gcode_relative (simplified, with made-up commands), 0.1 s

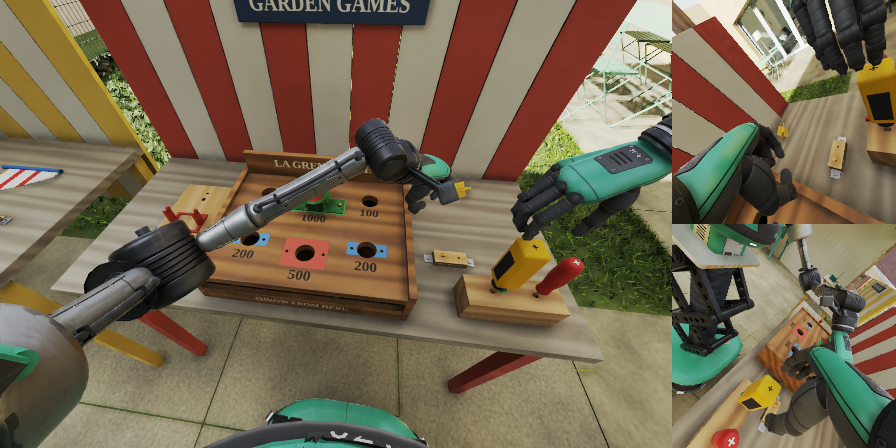R 409 -281 1025, 0 1 -100, -16 99 1, 64, tips 15 7 124, 21 86 125, 4 86 125, -12 88 122, -27 86 110. L 511 -115 960, 11 -14 -98, -69 70 -18, 8, tips 18 -31 106, 18 -63 107, 6 -44 74, -10 -40 66, -22 -40 59. Base. Head 8 45. Camera 117 11 1334, 64 10 -76, 14 -99 -1

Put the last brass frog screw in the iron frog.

T1 G91 G1 X-0.8 Y-2.6 Z-0.3 A0.0 B0.0 C0.0 S64.8
T2 G91 G1 X0.4 Y-15.2 Z-10.3 A1.3 B0.7 C-3.7 S7.8
